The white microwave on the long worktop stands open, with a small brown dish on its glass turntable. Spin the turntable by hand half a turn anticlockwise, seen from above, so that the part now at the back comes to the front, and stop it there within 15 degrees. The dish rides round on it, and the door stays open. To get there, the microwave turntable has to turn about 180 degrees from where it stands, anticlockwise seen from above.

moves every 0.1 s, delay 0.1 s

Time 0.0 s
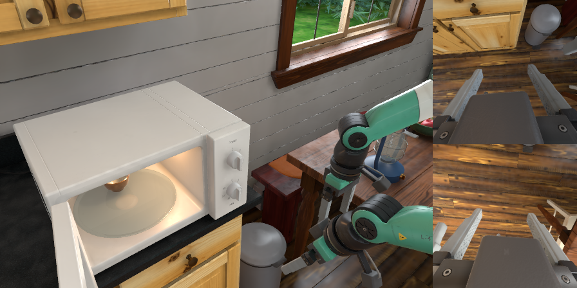C533 R572650395500600500579500561080e614545387 L545649366471588538579500561080e593560302

hold
B500500496
B500501485
B499503470
B498504454
B498505441
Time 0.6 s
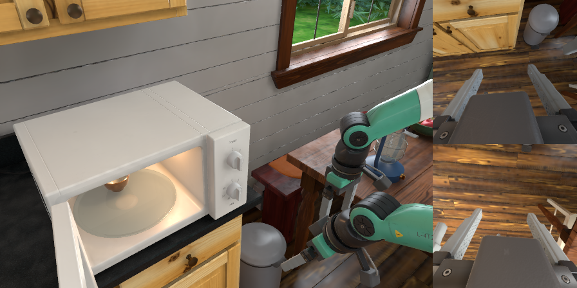C533 R573650397500600500582500558080e615545387 L545649368472588539582500558080e591560303

B498506431
B498506424
B498506421
B498506421
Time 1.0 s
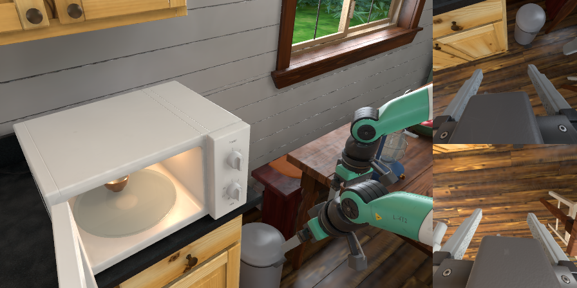C533 R581650403500600500591500542080e621545386 L549649380480588543591500542080e582560307

B498507424
B498506431
B498505441
B498504454
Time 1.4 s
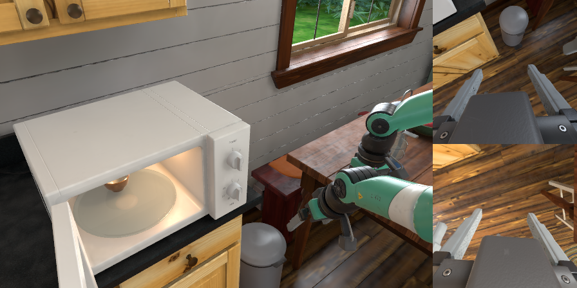C533 R592650408500600500598500522080e627545383 L555649392489588547598500522080e573560314

B499503469
B500501485
hold
hold
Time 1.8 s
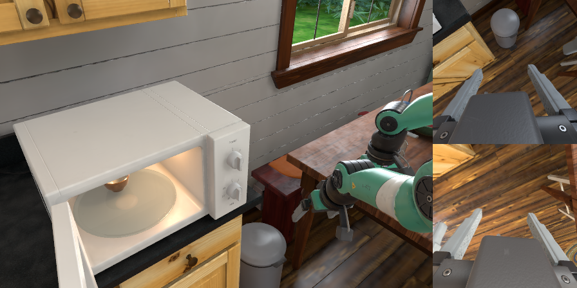C533 R598650410500600500599500512080e630545381 L560649398494588547599500512080e570560318

hold
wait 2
R500502500e500502500 L500502500
R500506500e500506500 L500506500e500506500
R500512500e500512500 L500511500e500512500
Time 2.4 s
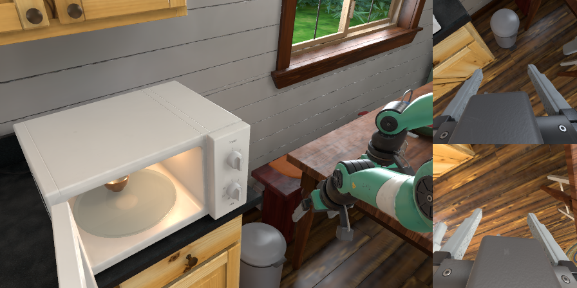C533 R598650409500600500599500513080e630546381 L560650397494588547599500513080e570561318

R500518500e500518500 L500517500e500518500
R500523500e498521501 L500523500e500523500
R500529500e493518506 L500529500e500526502
R500534500e494521506 L500534500e499529504
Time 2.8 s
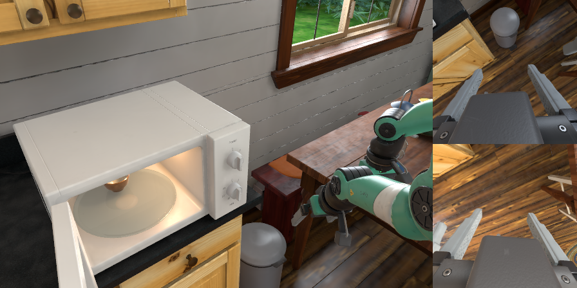C533 R598655409500600500599500513080e630550381 L560654397494588547599500513080e570565318

R499534501e495524504 L500534500e500530503
R499533501e499529501 L500533500e500530502
R499532501e500530500 L500531500e500530501
R499532501e501530500 L500530500e500530500
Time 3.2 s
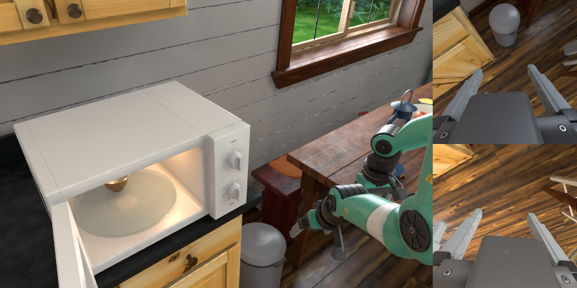C533 R598667409499600501599501513080e628560383 L560667397494588548599500513080e570577319

R499532500e500530500 L500530500e500530500
R499531501e500530500 L500530500e500530500
R499531501e500530500 L500530500e500530500
R499532501e501531499 L500531500e500530501
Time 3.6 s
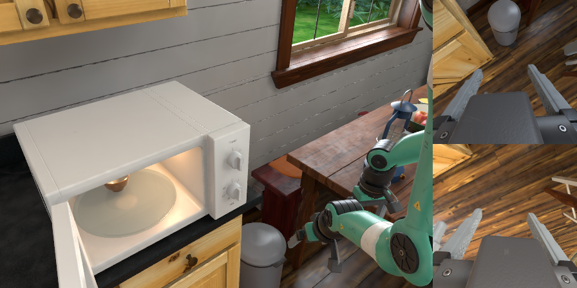C533 R598676409499600501599501513080e628568383 L560675397494588548599500513080e570585319

R499532501e501531499 L500531500e500530501
R499532500e501530499 L500531499e500530500
R499531501e500530500 L500530500e500530500
R499532501e500530500 L500530500e500530500
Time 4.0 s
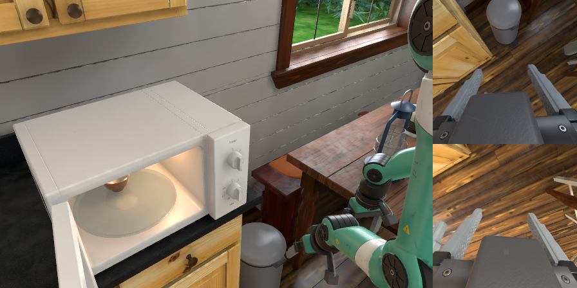C533 R598686409499600501599501513080e628578383 L560685397494588548599500513080e570595319

R499532501e500530500 L500531500e500530501
R499532501e500530500 L500530500e500530500
R499531501e500530500 L500529500e500530500
R499531501e500530500 L500530500e500530500
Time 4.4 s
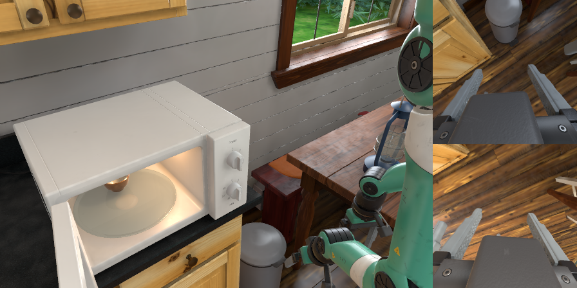C533 R598696409499600501599501513080e628588383 L560695397494588547599500513080e570605319

R499531501e500530500 L500530500e500530500
R499530500e500530500 L500529500e500529499
R499527500e502532498 L500525500e500529497
R499522500e507534494 L500521500e500525496
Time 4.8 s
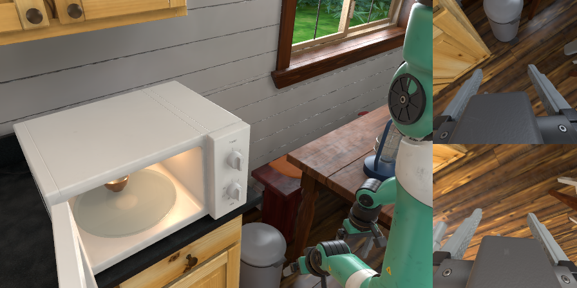C533 R598706409499600501599501513080e628598383 L560705397494588548599500513080e570615319

R500516500e507527494 L500515500e500518497
Re505516496
L500504500
hold
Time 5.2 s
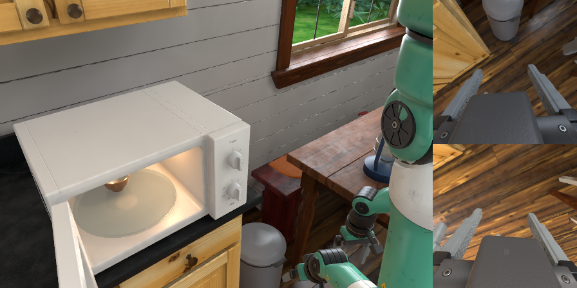C533 R598712409500600500599500513080e630607381 L560711397494588547599500513080e570622318

hold
hold
L491489497503497501460
L481477494507494502460
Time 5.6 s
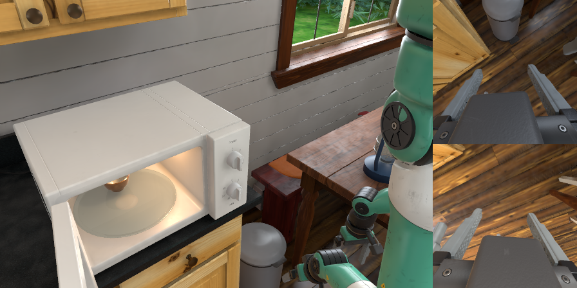C533 R598712409500600500599500513080e630607381 L559711397494588548599500513080e570622318

L467462490511490503460
L458452487514487504460
L452446487515485505460
L449443487516485506460
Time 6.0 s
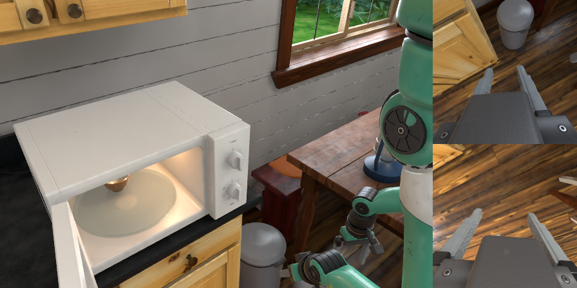C533 R598712409500600500599500513080e630607381 L547697394484580558597500526027e580618310

L447443488515485506473
L445443490515485507500
L444444491514485508500
L442445492514485508500
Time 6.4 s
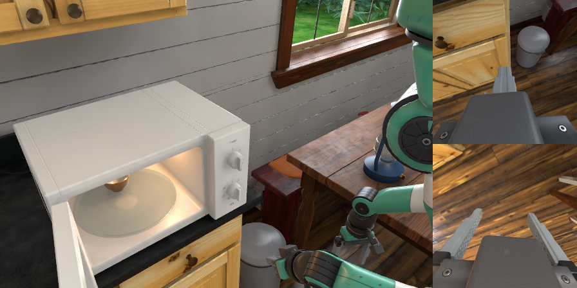C533 R598712409500600500599500513080e630607381 L533681391471570565592501539000e594616314

L442446492513486508500
L440447494513487508500
L439449495511487508500
L438452497510487508500
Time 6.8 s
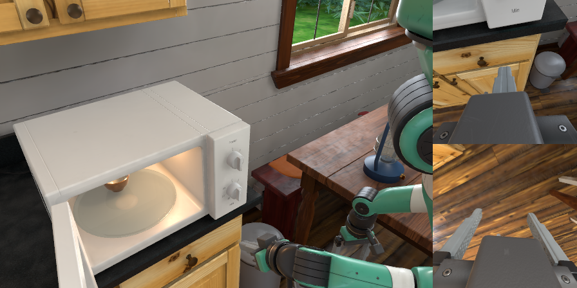C533 R598712409500600500599500513080e630607381 L514663389455557569585501553000e599617326

L437455499509488507500
L435458501509489507500
L434461503508490506500
L432465505506491505500
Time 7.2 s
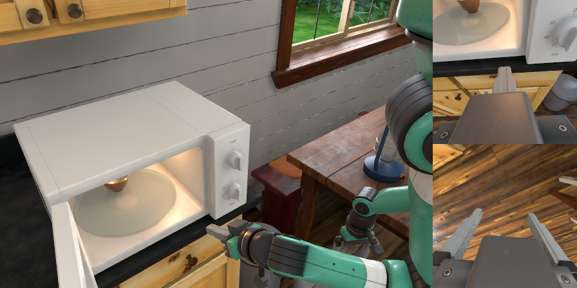C533 R598712409500600500599500513080e630607381 L493648389442545568577501564000e589621332

L431471508504492504500
L430476511503493503500
L429483513502494501500
L429488515500496500500
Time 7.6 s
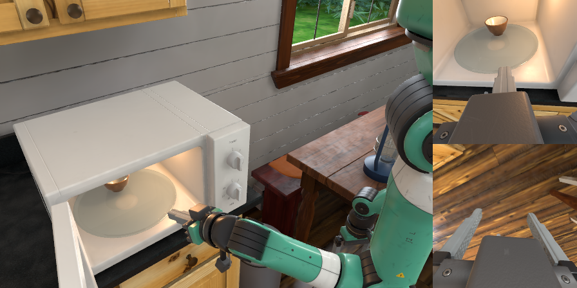C533 R598712409500600500599500513080e630607381 L470639391435539565571501571000e571624336

L429496517498498498500
L430502519497499497500
L431510520496501495500
L434516521495502494500
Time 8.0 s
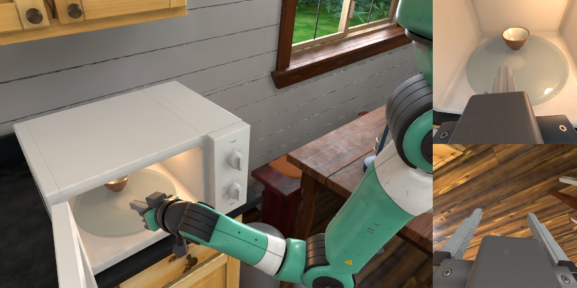C533 R598712409500600500599500513080e630607381 L447637397434541563569501572000e549622342

R500500500 L439520520494503493500
L447522518493503493500
L459519515494503494500
L471516511495503496500
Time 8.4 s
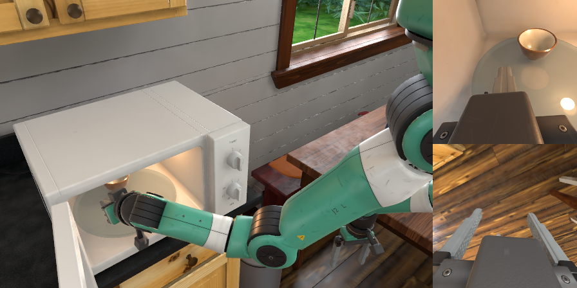C533 R598712409500600500599500513080e630607381 L427643404439550562571500570000e526611348

L484511506497502497500
hold
hold
hold
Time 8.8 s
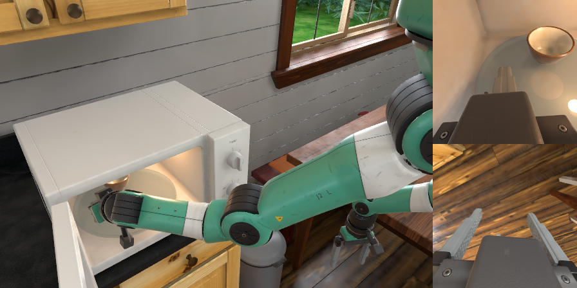C533 R598712409500600500599500513080e630607381 L421646406442553562573500568000e514601351

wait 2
L500505501
L500514500499499500500
L501519499
L504518495
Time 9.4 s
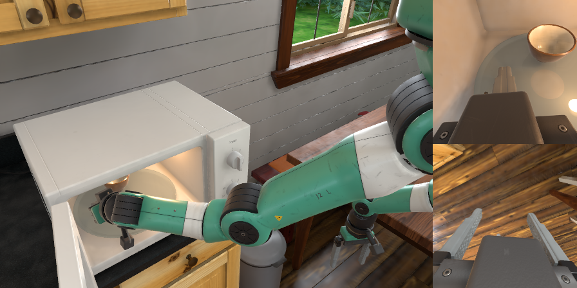C533 R598712409500600500599500513080e630607381 L421648406442554562573500568000e514600352

L509514490500499500500
L517513482500498500500
L528511477
L538509476499498499500
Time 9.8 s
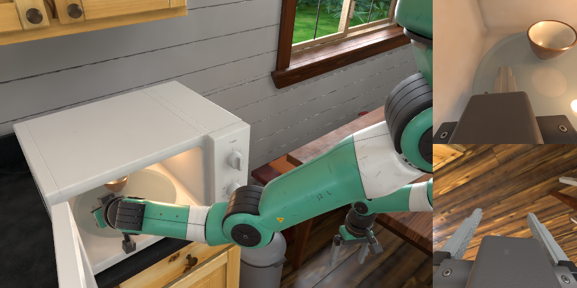C533 R597712410500600500599500512080e630607381 L423649404440551562572500570000e520606349

L546508481498498498500
L551508490499498498500
L552508500
L551508511
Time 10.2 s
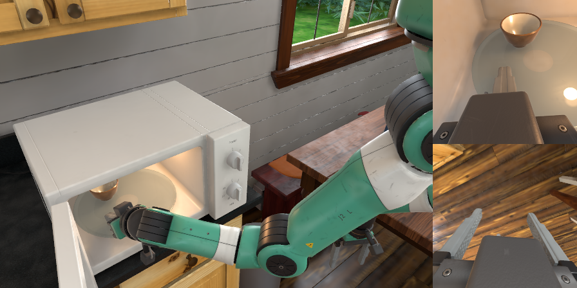C533 R597712409500600500599500513080e630607381 L434649398438550560570501572000e532615345

L548508521
L543507530
L536507538499502499500
L528507543499503499500
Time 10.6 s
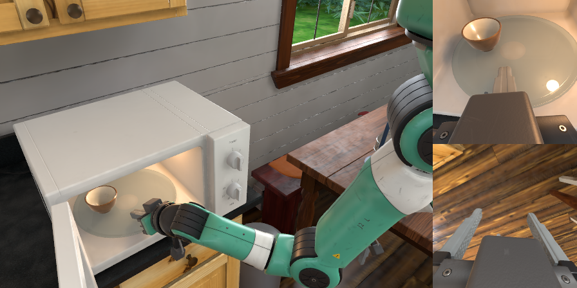C533 R597712409500600500599500513080e630607381 L449649402437550560569501572000e545621344

L519507547499504498500
L510507549499504498500
L502507546499504497500
L497507539498504498500
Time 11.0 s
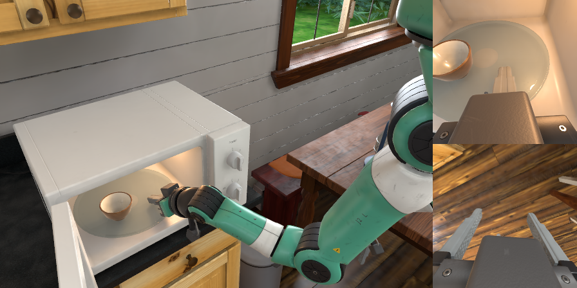C533 R598712409500600500599500512080e630607381 L456649416439550562571501570000e547620348

L495507530
L496508521498503498500
L499508514
L502509507499502497500
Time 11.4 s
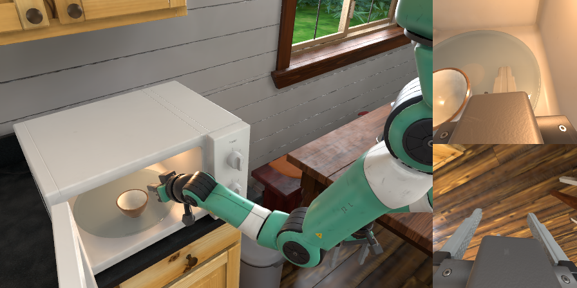C533 R597712409500600500599500513080e630607381 L453649427441550563573501568000e541617354

hold
L506509502
hold
hold
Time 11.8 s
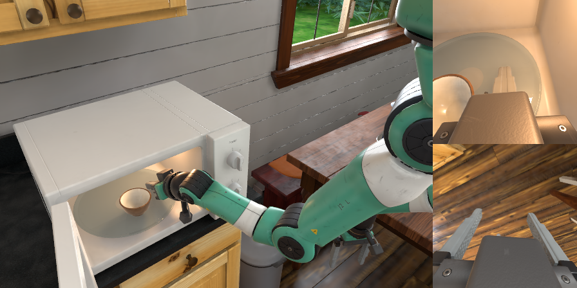C533 R597712409500600500599500513080e630607381 L452649429441551563574501567000e539616355

L506497501501502499500
L511491500502503499500
L516480492505503502500
L519471481506502504500
L526470465508501506500
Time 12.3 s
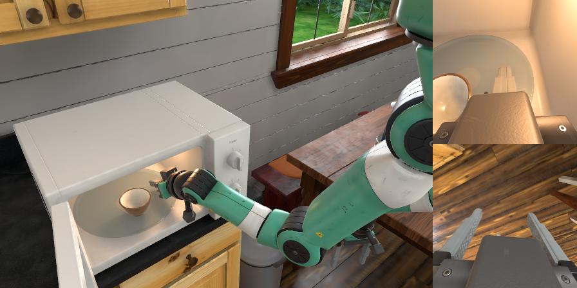C533 R598712410500600500599500512080e630607381 L456645428443548566576500566000e541617354

L535473454508500507500
L540481446508500507500
L541487443507500506500
L540493440506500505500
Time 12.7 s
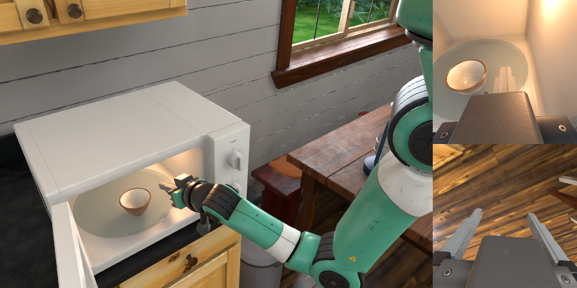C533 R598712409500600500599500513080e630607381 L468637411440537570576499565000e559624341

L538496440505500504540
L534498445504500504540
L529499453503500503540
L519499470502500503540
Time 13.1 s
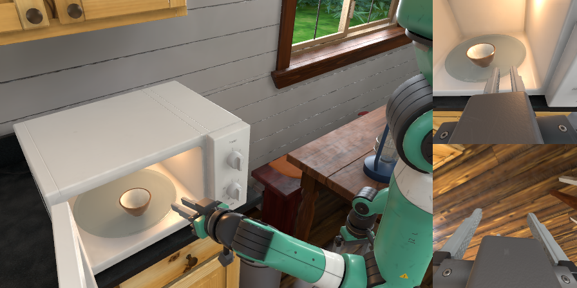C533 R598712409500600500599500513080e630607381 L478636394438532572576499565025e573624335

L510499484502500501540
L503500495501500501534
hold
hold
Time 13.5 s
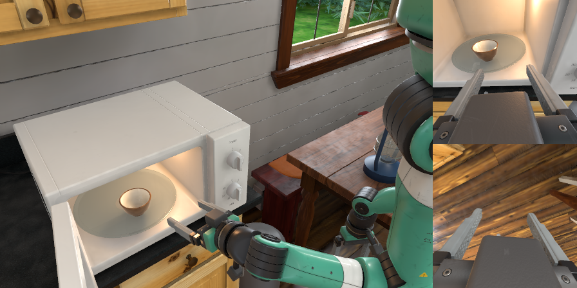C533 R598712409500600500599500513080e630607381 L482636388438529573576500565080e580623335

hold
hold
hold
hold
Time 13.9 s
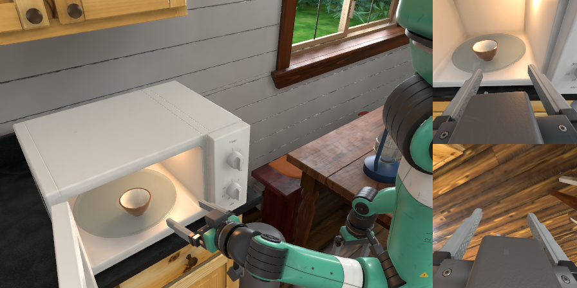C533 R598712409500600500599500513080e630607381 L482636388438529573576500565080e580623335

hold
hold
hold
hold
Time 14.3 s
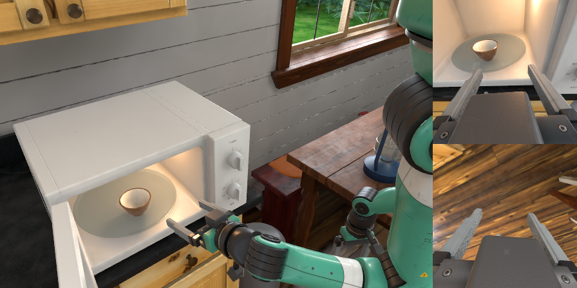C533 R598712409500600500599500513080e630607381 L482636388438530572576500565080e580623335

done
